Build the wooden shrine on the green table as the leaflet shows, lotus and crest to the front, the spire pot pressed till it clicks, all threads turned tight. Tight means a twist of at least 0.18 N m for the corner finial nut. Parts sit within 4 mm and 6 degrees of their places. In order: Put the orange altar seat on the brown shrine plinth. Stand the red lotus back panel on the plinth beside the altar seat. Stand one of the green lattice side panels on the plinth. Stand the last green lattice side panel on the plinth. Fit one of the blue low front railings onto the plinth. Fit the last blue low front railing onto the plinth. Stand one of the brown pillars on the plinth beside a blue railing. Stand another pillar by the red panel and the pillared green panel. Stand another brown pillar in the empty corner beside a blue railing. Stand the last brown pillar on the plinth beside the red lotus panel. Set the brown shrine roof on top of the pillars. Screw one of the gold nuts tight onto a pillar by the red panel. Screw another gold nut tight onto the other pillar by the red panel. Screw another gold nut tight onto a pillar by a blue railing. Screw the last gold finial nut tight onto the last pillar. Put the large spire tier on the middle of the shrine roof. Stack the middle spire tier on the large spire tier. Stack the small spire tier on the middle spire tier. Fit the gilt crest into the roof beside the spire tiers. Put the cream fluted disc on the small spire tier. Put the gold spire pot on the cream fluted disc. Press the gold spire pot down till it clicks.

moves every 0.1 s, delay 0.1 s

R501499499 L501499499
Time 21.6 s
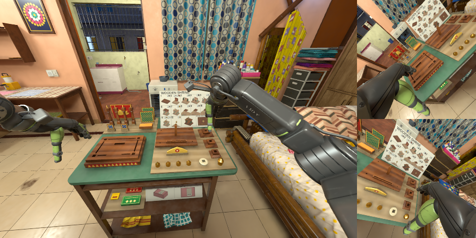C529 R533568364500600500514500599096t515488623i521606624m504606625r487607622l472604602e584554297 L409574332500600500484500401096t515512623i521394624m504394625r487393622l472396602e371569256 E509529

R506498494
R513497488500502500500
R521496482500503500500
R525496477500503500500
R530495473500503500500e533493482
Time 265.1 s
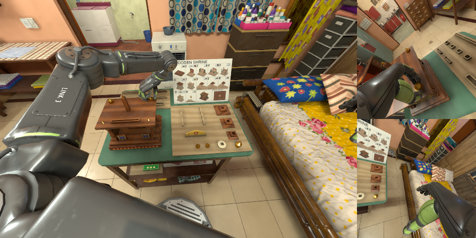C550 R606559297500600500554500584096t515488623i521606624m504606625r487607622l472604602e633544220 L463610376502600498599498512021t515471625i523436625m506435625r490460565l479461559e435543328 E518550

Li499511496r500500497
L499499499501514500500t502477492i498513496m500511496r499500497l501500498
L499499499501536500500l501500498
L499499499500550500500t501485495i498509498m500508498r500500497l500500498e467487489
L499499498500554500500t501483494r500499497l500500498
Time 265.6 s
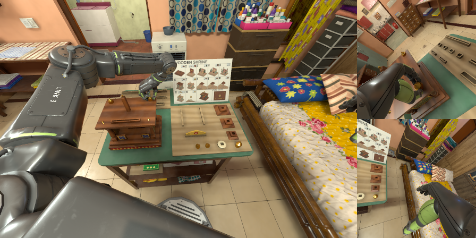C550 R606560297500600500554500584096t515488623i521606624m504606625r487607622l472604602e633544219 L462610376502600499599498488017t515469624i524437625m506437625r490460561l479461555e430542326 E518550

L499499498500555500500t502480493i498510496m499509496l500500498
L499500499500555500500t502478492i498512496m499510496r500499498l500499498e458496480
L500500499500555500500t502477491i498513496m499511495r500499498
L500500498500554499500i498512496m500510496l500499499
L500500499500552499500t500477491r499499499l500499499
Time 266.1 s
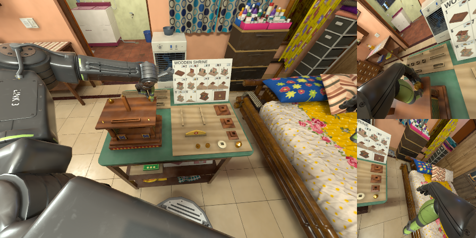C550 R606559298500600500554500584096t515488623i521606624m504606625r487607622l472604602e634544220 L462610376501600499542499409017t517469624i524437625m505437625r490459557l479460552e409538317 E518550

L499499499500547500500
L499500499500543500500e482504485
L500500500500538499500
L500500500499534499500
L500500499500532500500
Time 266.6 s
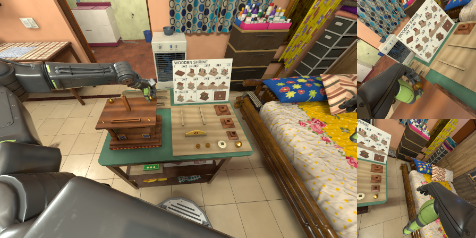C550 R607559298500600500554500584096t515488623i521606624m504606625r487607622l472604602e634544220 L463609376501600499460500408016t517468624i524437625m505437625r490458556l478459551e396541307 E518550

L500499500500532500500
L500499500500533500500t499478492r500499499l500499499e501517503
L500499500500534500500e505525508
L500499499500536500500e509525511
L501499499500542500500
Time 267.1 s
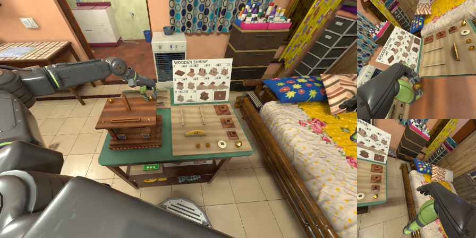C550 R607559298500600500554500584096t515488623i521606624m504606625r487607622l472604602e634544220 L462609377501600500416501446016t517468624i524437625m505437625r490457556l478458551e395548308 E518550

L501499499500547500500
L500499499500551500500
L500499499500554500500t498478492
L501500499500556501500
L501499498500556501500e568498529
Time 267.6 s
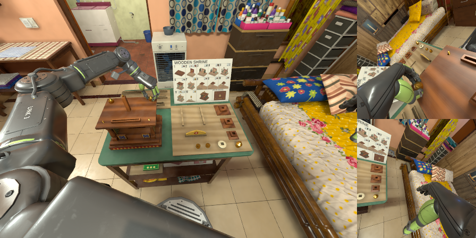C550 R607559298500600500554500584096t515488623i521606624m504606625r487607622l472604602e634544220 L462609377503600500404502530016t517469624i524437625m505437625r490457556l478458551e412556319 E518550

L500499498500553501500
L500499499500550502500
L500498498500534502500
L500498498500516502500
hold
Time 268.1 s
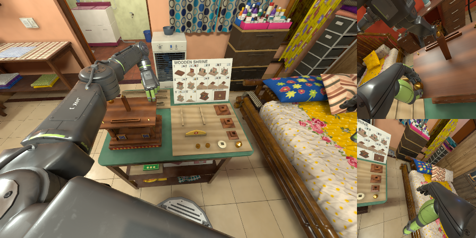C550 R606559298500600500554500584096t515488623i521606624m504606625r487607622l472604602e633544220 L463610376504600500459502591016t516469624i524437625m505438624r490457556l478458551e443555329 E518550

hold
L499498498501499502500t499479493i498510497m500508497
L500498498501498501500t499491498i499505499m500504499
L500498498500498501500t501500500i500499500m500499500
L500498499500494500500t501502500i500497500m500497500
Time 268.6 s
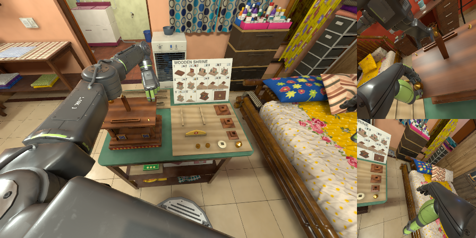C550 R606559297500600500554500584096t515488623i521606624m504606625r487607622l472604602e634544220 L463610376503600500464501593017t515469624i524437625m505438625r490457556l478458551e443555329 E518550

L499498499501476500500t500504500i500495500m500495500e469496497
L498497499501456500500t500509500i500491500m500491500r500501502l500501501
L496497498500446500500m501493500r500502506l501502505e430496481
L496498498500445499500t500505500i500496500r500501505l501502504e435497477
L498498498500445499500m501498500r500501503l501502504e441495473
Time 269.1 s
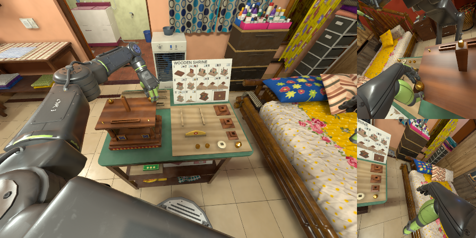C550 R606560297500600500554500584096t515488623i521606624m504606625r487607622l472604602e633544219 L462609376501600500421501561034t515478624i524428625m505429625r490458558l478459552e423554325 E518550

L499497499500445499500r500502504l501501504
L500498499500448499500
L500498499501452499500e468490475
L500499499501456499500r500500502l500500502
L499499499501461499500
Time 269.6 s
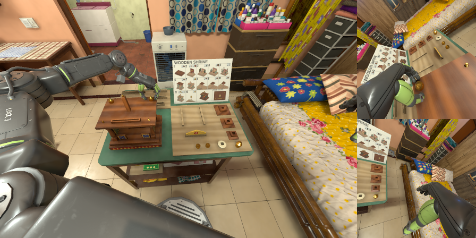C550 R606559298500600500554500584096t515488623i521606624m504606625r487607622l472604602e634544220 L462608377501600499404500471037t515479624i524427625m506427625r490461564l479461558e399550311 E518550

L499499499500465500500r500499501e491487490
L500498499500466500500r500499501
L501499498500466500500
L501499498500465500500e501500501
L500499499501464500500
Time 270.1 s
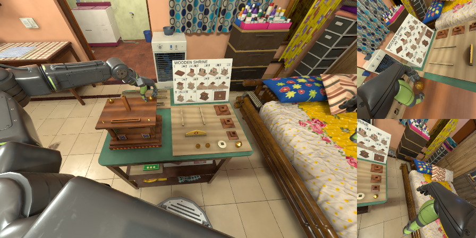C550 R607559298500600500554500584096t515488623i521606624m504606625r487607622l472604602e634544220 L462608377501600499443500418037t515479624i524427625m506427625r490460566l478461560e394544306 E518550

L499499500501460500500
L500498501501456500500
L501498500500451500500
L500499500500447500500e537493527
L499499500500445500500
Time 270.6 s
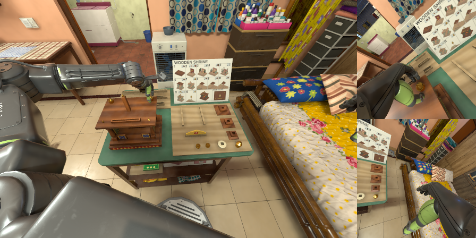C550 R607559298500600500554500584096t515488623i521606624m504606625r487607622l472604602e634544220 L462608376502600499506499400037t515479624i524427625m506427625r490460566l478461560e401544312 E518550

L500498500500445501500
L500500499499445501500e548502524
L500500498499444501500
L499501498499444500500e544506516
L499503497499447500500e543498512
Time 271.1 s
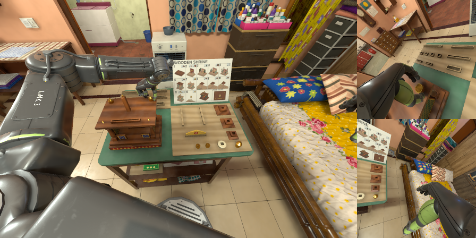C550 R606559298500600500554500584096t515488623i521606624m504606625r487607622l472604602e633544220 L462609376502600499587498451037t515479624i524427625m506427625r490460566l478461560e423544324 E518550

L499501498500463501500e531493506
L500498499500485500500
hold
hold
L500500498
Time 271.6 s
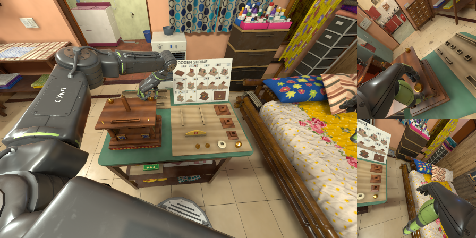C550 R606559297500600500554500584096t515488623i521606624m504606625r487607622l472604602e633544220 L462610376502600499599498513037t515479624i524427625m506427625r490460566l478461560e435543327 E518550

L502500498
hold
hold
hold
hold
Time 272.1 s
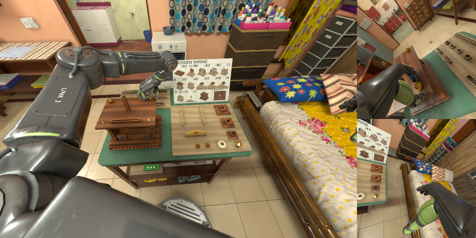C550 R606559297500600500554500584096t515488623i521606624m504606625r487607622l472604602e633544220 L463610375502600498599498513037t515479624i524427625m506427625r490460566l478461560e435543328 E518550

Lt500489500i500511500m500511500
Lt500496499i500501500m500501500
L499499499t500488498i499505499m500505499r500500498l500499498
Lt500496500i500505500m500505500r501500500l501500500
Lt500499501i500504501m500504501r500500501
Lt500506501i500503501m500504501r500500501l500500501
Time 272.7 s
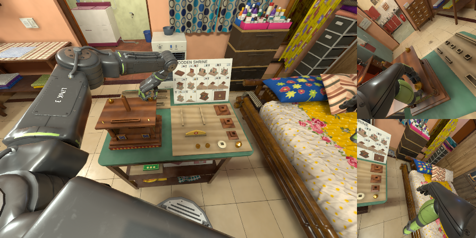C550 R606559297500600500554500584096t515488623i521606624m504606625r487607622l472604602e633544220 L463610375502600498599498513024t515471623i524432625m507432624r490460565l478461559e435543328 E518550

Lt500493498i499501499m500502499r500500499l500500499
Lt501483494i499507497m499507496r500500497l500500498
Lt502474491i498510496m499510495r500500497l501500497
Lt502478492r500500497
L499498499500512500500t502478493i498511497m500511496r500500497l501499497
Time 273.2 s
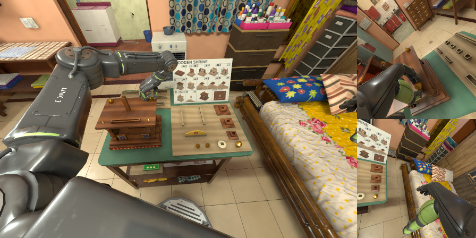C550 R606559297500600500554500584096t515488623i521606624m504606625r487607622l472604602e633544220 L463610375502600498599498513018t515469623i524437625m506436624r490460564l479461558e435543328 E518550

L498499499500534500500r500500497
L498499499501549500500i499512496r500500497l500500498e468487490
L499499498500554500500t501478492r500500497l500500498
L499499498500555500500
L499499499500556500500i498511496r500499498l500499498e455497479
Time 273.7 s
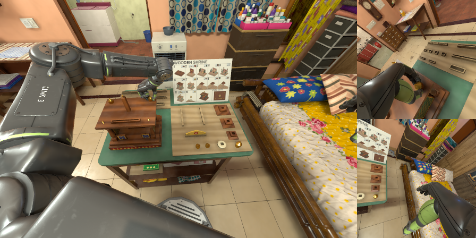C550 R606559297500600500554500584096t515488623i521606624m504606625r487607622l472604602e633544220 L463610375501600498588498452017t516468624i524437625m506436625r491460559l479460554e423539324 E518550

L499499499500555500500
L500499499500554500500
L500499499500552499500r499499499l500499499e463507475
L500499499500547499500
L500500499500543499500
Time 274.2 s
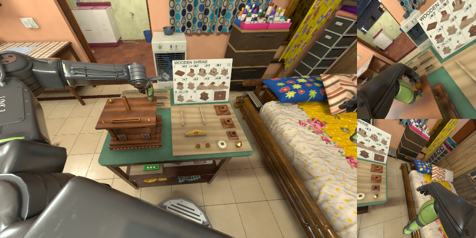C550 R607559298500600500554500584096t515488623i521606624m504606625r487607622l472604602e634544220 L463610376501600499506499400017t515468624i524437625m506436625r490459557l479459552e401540312 E518550

L500500499500539500500t502478492r500499499
L500500499500535500500
L500500499500533500500
L500499499500532500500
L500499499500534500500e502515504
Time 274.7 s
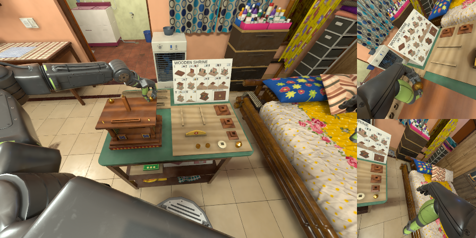C550 R607559298500600500554500584096t515488623i521606624m504606625r487607622l472604602e634544220 L463609376501600499441500420017t515468624i524438625m506436625r490458556l478459551e395543306 E518550

L501499499500535500500e505522507
Re500501501 L501499499500537499500e510525511
L501499499500543499500
L501499499500549500500
L501499499500553500500
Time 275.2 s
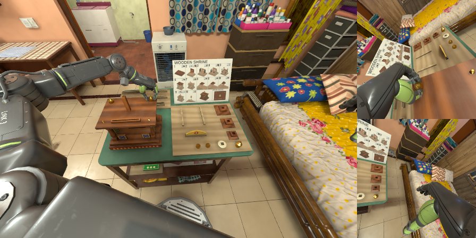C550 R607559298500600500554500584096t515488623i521606624m504606625r487607622l472604602e634544220 L462609377502600500403501474017t515469624i524438625m506436625r490458556l478459551e399553311 E518550

L501499499500554500500
L501499498500556500500
L501499498500556501500e569497528
L500499498500556502500
L500499498501551502500
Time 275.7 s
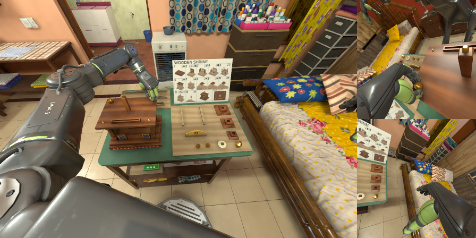C550 R606559298500600500554500584096t515488623i521606624m504606625r487607622l472604602e634544220 L463609376503600500426503567017t515469624i524438625m506437625r490458556l478459551e426556325 E518550

L500498498500532501500
hold
L499499498500502502500
hold
hold
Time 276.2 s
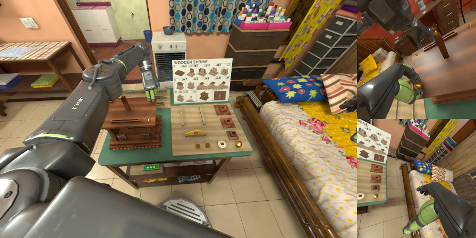C550 R606559297500600500554500584096t515488623i521606624m504606625r487607622l472604602e633544220 L463610376503600499465502594017t516469624i524437625m506437625r490458556l478459551e444555329 E518550

L499498498500499501500t500484495i498507498m500507497
L499498498500498500500t500495499i499502500m500502500
L499498498500498500500t500501500i500499500m500499500
L499498498501494500500t500503500i500497500m500497500
L499498498501476500500t500505500i500495500m500495500r500500501e467496497
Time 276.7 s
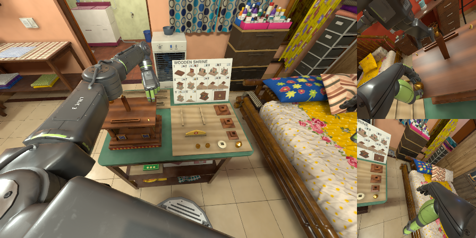C550 R606559297500600500554500584096t515488623i521606624m504606625r487607622l472604602e633544220 L463610376502600499464501593019t516470624i524436625m506436625r490458556l478459551e444555329 E518550

L498498498500457500500t500509500i500490500m500492500r500502503l500501504
L497498498500447500500t499508500i500492500r500502506l500501503
L498498499500445499500t499504500i500496500r500501504l500502506e435499475
L499498499501444499500r500500503
L500498499501444499500r500500502l501501504e447494470
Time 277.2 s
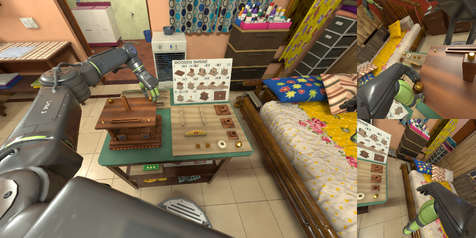C550 R606559297500600500554500584096t515488623i521606624m504606625r487607622l472604602e634544220 L463609376501600500411501545038t515480624i524426625m506427625r490460561l478460555e417554322 E518550

L500498499501448499500r500500502
Re500501501 L500498500501452499500r500500502e469488476
L499499500501456499500r500500502l500500501
L499499499500460499500r500500502
L500499498500464499500e491490491
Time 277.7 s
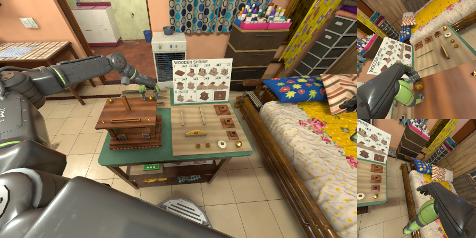C550 R607559298500600500554500584096t515488623i521606624m504606625r487607622l472604602e634544220 L462608377500600500410500456037t515479624i524427625m506427625r490460564l479461559e396549309 E518550

L501499499500465499500
L501499499501466500500
L500499499500466500500
L500498499500464500500
L500498500501459500500
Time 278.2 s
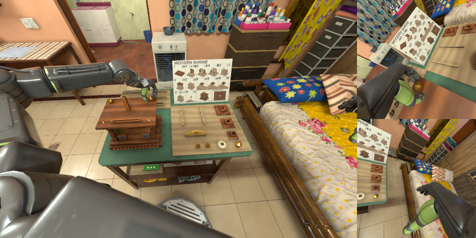C550 R606560298500600500554500584096t515488623i521606624m504606625r487607622l472604602e634544220 L462609376501600499449500414037t515479624i524427625m506427625r490460566l479461560e394546306 E518550

L500499500501455500500
L500499500500451500500
L500499500500447500500
L500499500500445501500e542496527
L500499499500445501500
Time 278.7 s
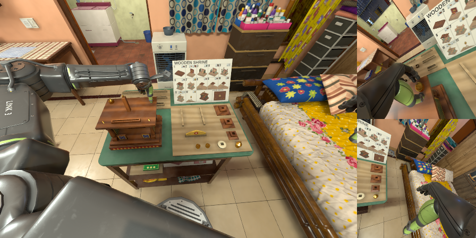C550 R607560298500600500554500584096t515488623i521606624m504606625r487607622l472604602e634544220 L462610376502600499537498407037t515479624i524427625m506427625r490460566l479461560e405546315 E518550

L499499499499445501500
L499500498499445500500e544507519
L499502498499445500500e546500516
L499502498499448501500e546491512
L500500498500465501500e533490507
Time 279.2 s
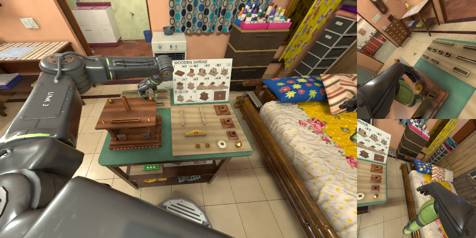C550 R606559298500600500554500584096t515488623i521606624m504606625r487607622l472604602e633544220 L462610376502600499596498472037t515479624i524427625m506427625r490460566l479461560e427546326 E518550

L500498499500486500500
hold
hold
hold
hold
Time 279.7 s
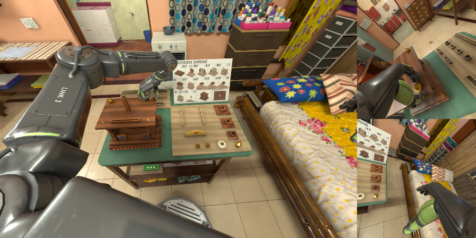C550 R606559297500600500554500584096t515488623i521606624m504606625r487607622l472604602e633544220 L463610376502600499599498512037t515479624i524427625m506427625r490460566l479461560e435543328 E518550

hold
L499500499
hold
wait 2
Lt500490500i500510500m500510500
Lt500489500i500511500m500511500
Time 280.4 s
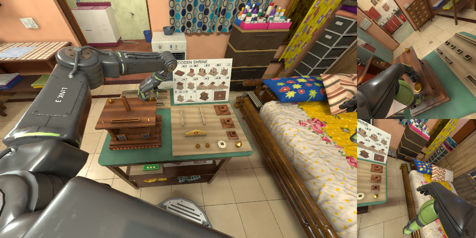C550 R606559297500600500554500584096t515488623i521606624m504606625r487607622l472604602e633544220 L462610376502600498599498512037t515479624i524427625m506427625r490460566l479461560e435543328 E518550

Lt500498500i499500500m500501500
Lt501492498i499501499m500501499r500500499l500500499
Lt502484495i499504498m500505497r500500497l501500497
Lt502476492i499511497m499510496
Lr500500497
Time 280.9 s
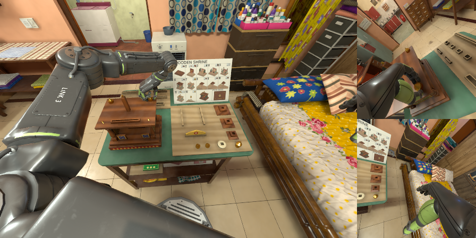C550 R606559297500600500554500584096t515488623i521606624m504606625r487607622l472604602e633544220 L462610376502600498599498512020t516469624i523435624m506435625r490460564l479461559e435543328 E518550

Lt502479492i499510497m500511496r500500497l501500497
L499499499500510500500t501486495i499507498m500508497
L499499499500531500500t500487496i499506499m500507498r500500497
L499499499500548500500r500500497l500500498
L499499499500555499500t500485495i499507498m500508497l500500498e462489487
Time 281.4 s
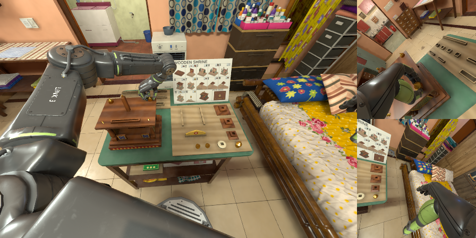C550 R606559297500600500554500584096t515488623i521606624m504606625r487607622l472604602e633544219 L462610376501600498598498483018t516468623i523436625m506435624r490460560l479461554e431542327 E518550

L499500499500555499500t500482494i499508498m500509497r500499498l500499498
L499500499500555499500t501480493i499509497m500510496
L500500499500555500500t501479492i499510497l500499499e456501477
L500500499500555500500t501478492i499511497m500512496r499499499l500499499
L500500498500553499500i499510497
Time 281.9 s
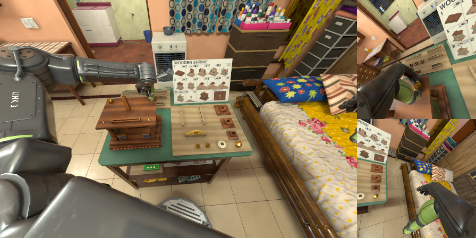C550 R606559298500600500554500584096t515488623i521606624m504606625r487607622l472604602e634544220 L463610376501600498536498407017t516468623i523437624m506436624r491459557l479460552e410539317 E518550

L500500499500548499500e472505479
L500500499500544499500t501477492r500499499l500499499
L500500500500539500500
L500500500500534500500
L500500500500533499500
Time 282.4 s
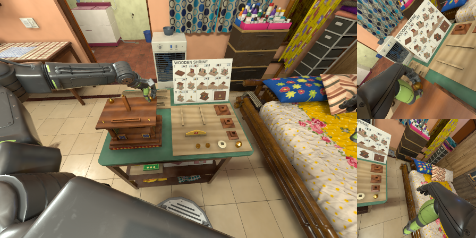C550 R607559298500600500554500584096t515488623i521606624m504606625r487607622l472604602e634544220 L463610376501600499456500410017t515469624i523438624m506436625r490458556l478458551e396542307 E518550

L500500500500532499500
L500500500500533500500e502514504
L501500500499533500500e504522506
L501500499499535500500e508525510
Re500500500 L501500499499541500500e517524515
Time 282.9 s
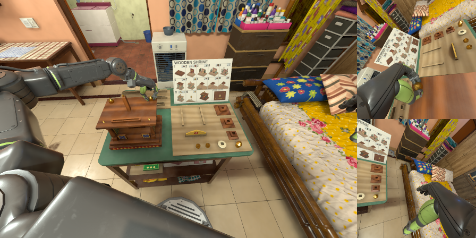C550 R607559298500600500554500584096t515488623i521606624m504606625r487607622l472604602e634544220 L462609377501600500414501450017t515469624i523438624m506437625r490458556l478458551e395548308 E518550

L501500499499546500500
L501500498499551500500
L501500498499554500500
L502500498499555500500
L502500498499555500500e566497528
